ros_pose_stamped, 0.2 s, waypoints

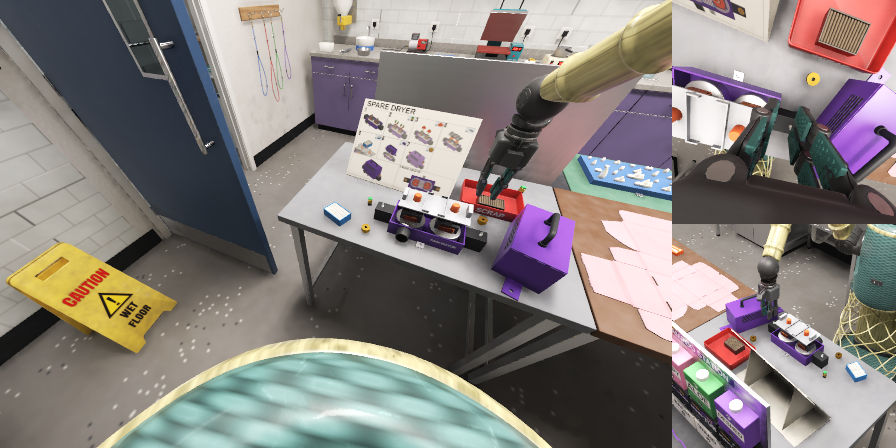R 707 -314 974, 0 0 -100, -25 -97 0, 24. Base. Camera 129 14 1363, 68 13 -73, 18 -98 0
pose: {position: {x: 0.7066, y: -0.3144, z: 0.9738}, orientation: {x: -0.992, y: 0.128, z: 0.002, w: 0.000}}
gripper: {position: 0.0243}
base: {forward: 0.0000, left: 0.0000, turn_left: 0.000}

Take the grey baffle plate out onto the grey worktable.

pose: {position: {x: 0.6703, y: -0.2829, z: 0.9836}, orientation: {x: -0.992, y: 0.128, z: 0.007, w: 0.001}}
base: {forward: -0.0001, left: 0.0000, turn_left: 0.000}
